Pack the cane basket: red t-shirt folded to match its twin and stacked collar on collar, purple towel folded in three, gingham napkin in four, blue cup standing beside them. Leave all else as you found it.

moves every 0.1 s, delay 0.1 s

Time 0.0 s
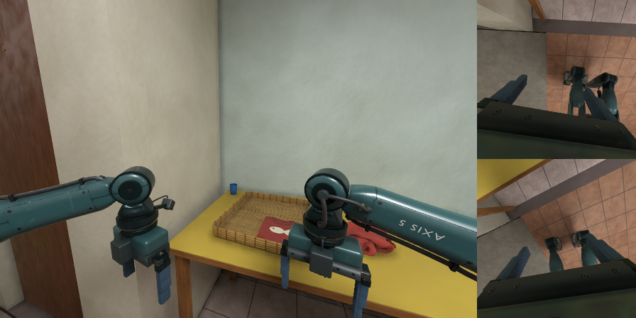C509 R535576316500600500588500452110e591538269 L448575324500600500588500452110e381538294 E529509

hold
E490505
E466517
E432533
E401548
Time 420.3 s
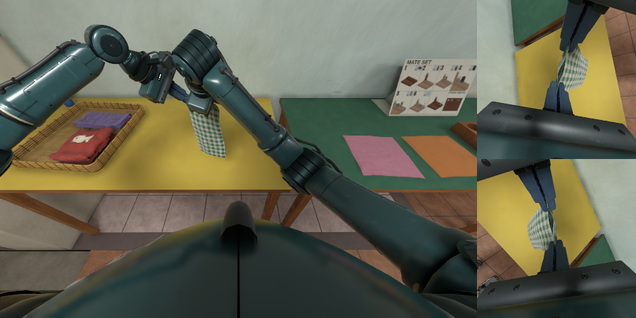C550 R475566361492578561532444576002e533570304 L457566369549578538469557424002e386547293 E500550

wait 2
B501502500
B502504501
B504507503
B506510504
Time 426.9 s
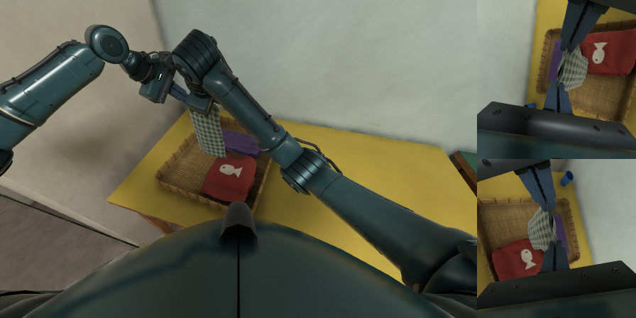C550 R475566361492578561532444576002e533570304 L457566369549578538469557424002e386547293 E500550

B505509503
B505509502
B505509502
B504509503
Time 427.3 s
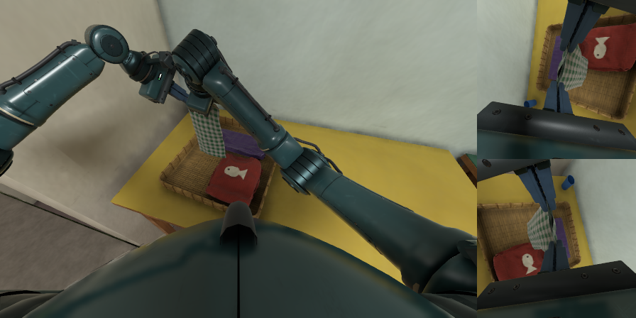C550 R475566361492578561532444576002e533570304 L457566369549578538469557424002e386547293 E500550

B504508503
B504507502
B504507502
B504507502
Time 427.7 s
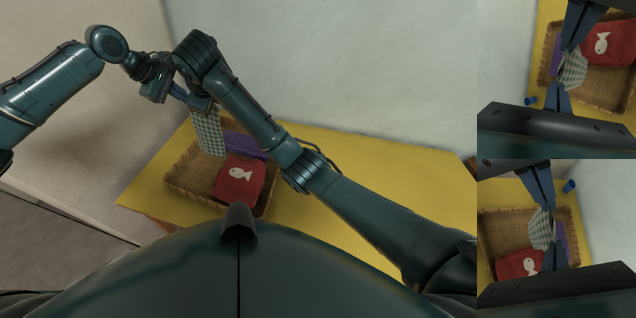C550 R475566361492578561532444576002e533570304 L457566369549578538469557424002e386547293 E500550

B503506502
B503505502
B502504501
B502503501
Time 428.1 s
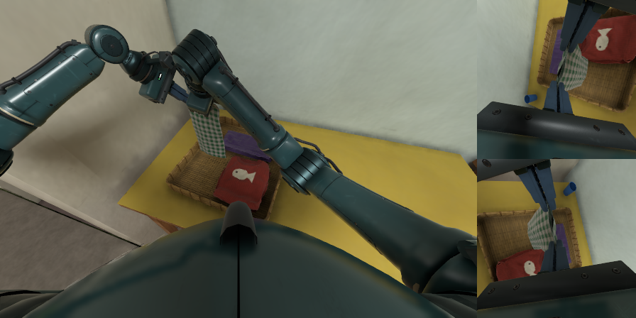C550 R475566361492578561532444576002e533570304 L457566369549578538469557424002e386547293 E500550

B501502501
B501502501
hold
hold
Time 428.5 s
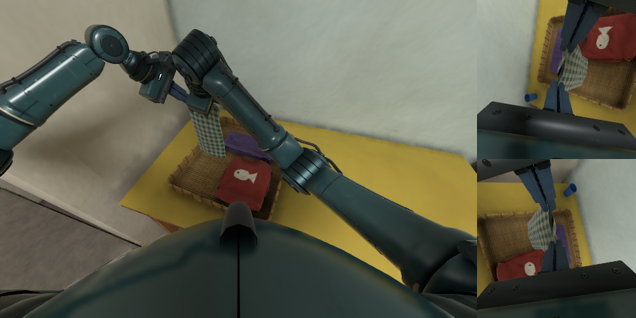C550 R475566361492578561532444576002e533570304 L457566369549578538468557424002e386547293 E500550

hold
hold
hold
hold
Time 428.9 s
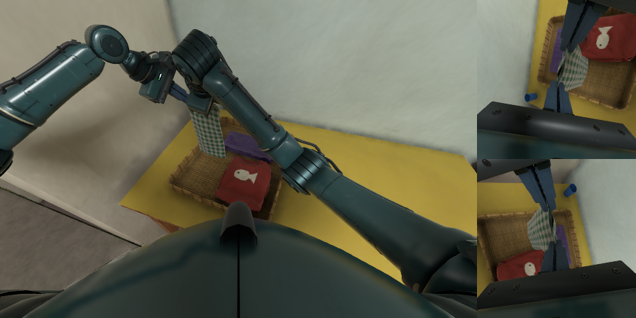C550 R475566361492578561532444576002e533570304 L457566369549578538469557424002e386547293 E500550

hold
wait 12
R501508502499499502500e508502501 L500507501499499502500
R501516504498498503500e515505502 L501514503498498503500
R502520505498498504500e514508500 L502518504498498504500
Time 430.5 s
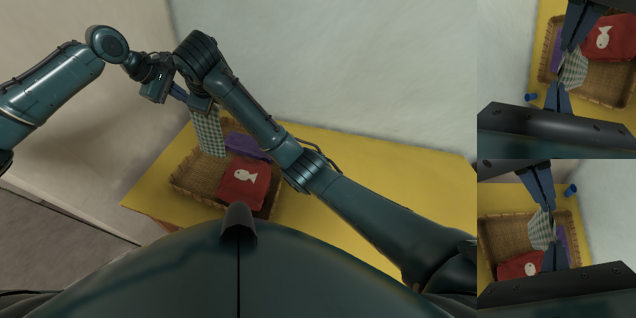C550 R475567361491579561532444577002e535570304 L457567370548579538468556423002e387547293 E500550

R502519505498498504500 L501518504498498504500
R502519504498498504500 L501517503498498504500
R501519503498498504500 L501518502498499504500
R500517500498499503500 L499517499498499503500
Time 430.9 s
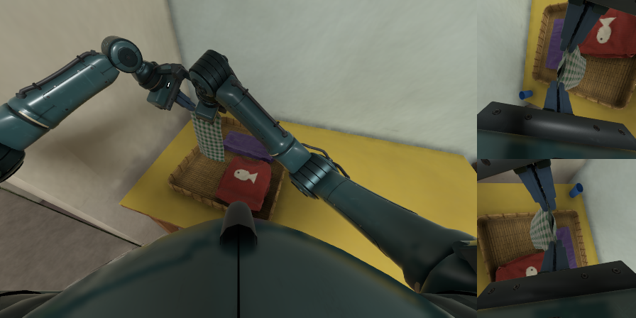C550 R476576363485580558533448579002e540574303 L457574371543583537468552421002e389548295 E500550

R498516496 L498515496
R497515493 L497515494499500501500
R497514493499500500500 L497515493
R496513491498500501500 L496513491498500501500
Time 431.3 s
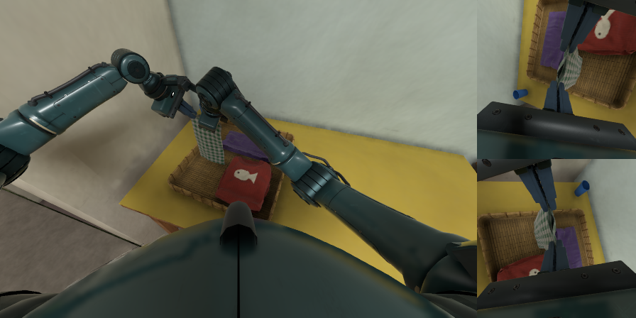C550 R476583361482580557533451580002e541580300 L457582370540585535466549420002e388551293 E500550

R495511489498500501500 L495511488497500501500
R495510487498500501500 L495509487
R495510487497500501500 L495510487498500501500
R494512486496500501500 L494512486497500501500
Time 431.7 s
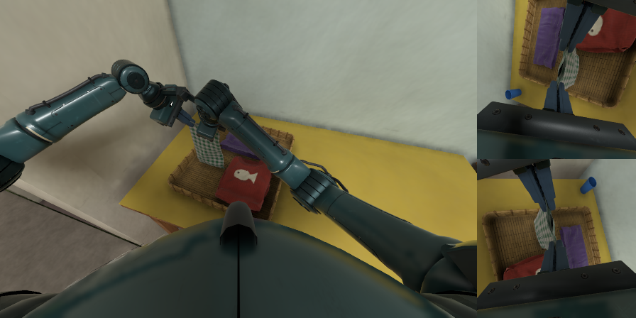C550 R474588357481582554534454582002e541583297 L455587365539586533466546418002e386552290 E500550

R493514485496500501500 L493513485495500501500
R493515484496500502500 L493514484495500502500
R493515484495500502500 L493515484495500502500
R493515484495500502500 L493515484495500502500
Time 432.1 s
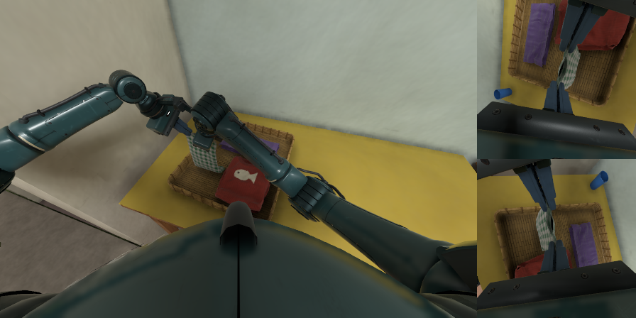C550 R471594350479584550535459584002e539587294 L452593358537589527465540416002e383553287 E500550

R493516483495500502500 L494516484495500502500
R493516483494500502500 L494517484495500503500
R493516484494500502500 L493516484494500503500
R494516485494500502500 L493516485494500502500
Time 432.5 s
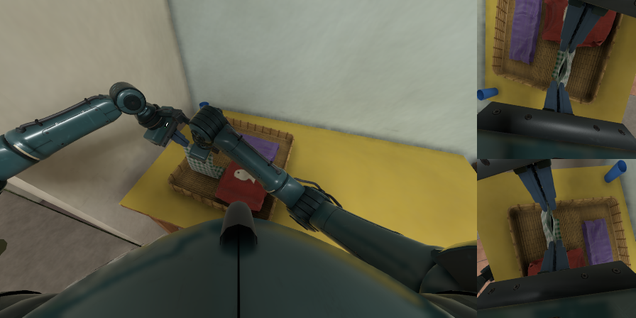C550 R468601343477587543537467587002e538590290 L449599351533592521464533413002e381555284 E500550

R494516486495500503500 L494516486494500502500
R494516487495500503500 L494516487495500502500
R495516487495500502500 L495515487495500503500
R495515488494500502500 L495515489494500503500e499499499
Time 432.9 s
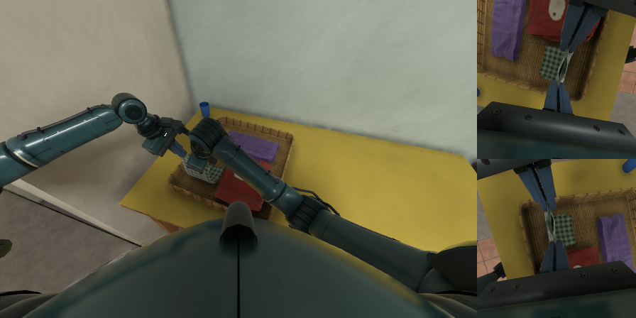C550 R465608337474590536538475589002e538594285 L446606345531594513463524410002e380556282 E500550

R496515490494500503500 L496514491494500502500
R496515490494500503500 L496514491495500502500
R497514491495500502500 L497514491495501502500
R497508494 L498509494
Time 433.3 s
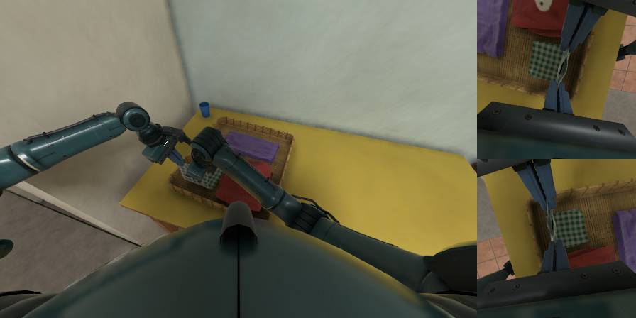C550 R464614333471591529538483591002e538596283 L445612341528596506462517409002e380556282 E500550

L499503498
R500500500
hold
hold
L500500500
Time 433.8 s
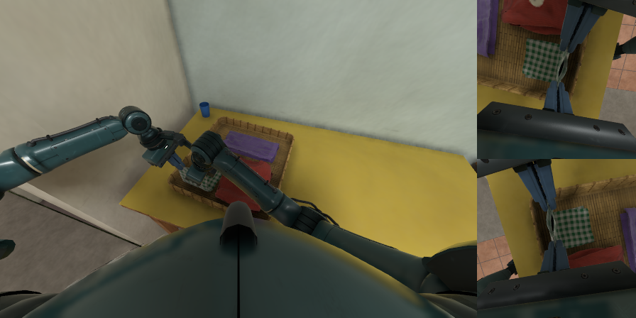C550 R463616331470591527538486591002e538597282 L444614340527596503461514409002e380557282 E500550

R501500503498500500500 L501501503499499501500
R504501509496499501500 L504502509497499501500
R506502513495499501500 L506502513495499501500
R507502515495499501500 L506502515495499502500
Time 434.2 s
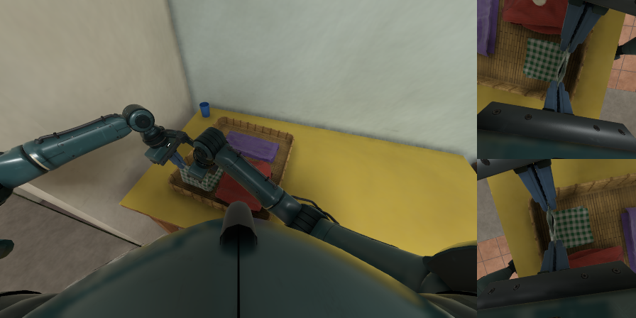C550 R464616334469592523538489592002e538596283 L445615342526596501462511408002e382557284 E500550

R506503514496499501500 L506504515496499502500
R506505515496499501500 L506507514496499501500
R506507515495500501500 L506508514496499501500
R506508515495500501500 L506508515495499501500
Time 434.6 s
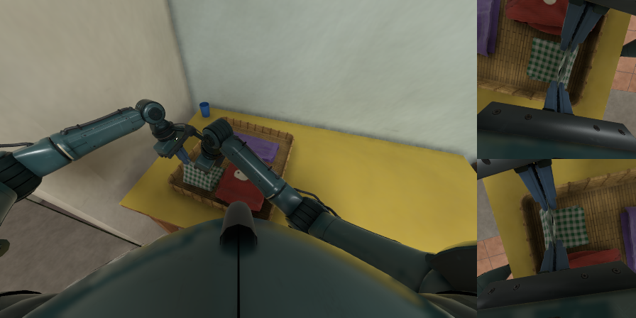C550 R467618341467593516537497593002e538593287 L448617349524597494464503407002e391559292 E500550

R506509514496499501500 L506510514496499501500
R506511513496499501500 L506512513496500501500
R506512513497499501500 L506514512497499501500
R506513513497499500500 L506515513497499500500
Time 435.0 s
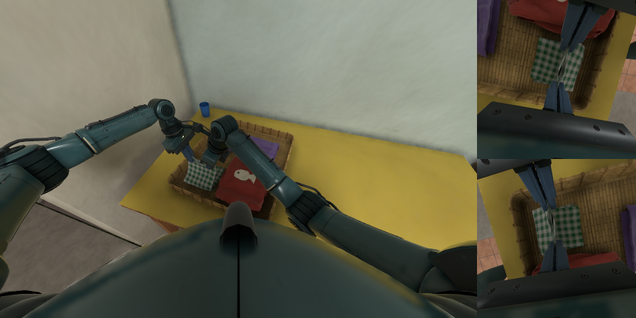C550 R469622346466594510536503593002e538591289 L450621354523596488464497407002e397561297 E500550

R506515513497499500500 L505516512497499500500
R505515511497499500500 L505516510497499500500
R504516510497499500500 L504517509497499500500
R504517509497499500500 L504518509498499500500
